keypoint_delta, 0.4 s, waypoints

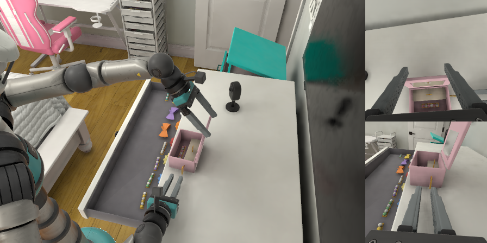R -28 765 486, 27 30 91, 96 0 -28, 18. L 76 615 585, 60 78 -19, -29 -1 -96, 74. Camera 891, -1 72 69, 100 1 0

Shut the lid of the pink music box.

R500499500501502499501502499 L520536494519482494519481494
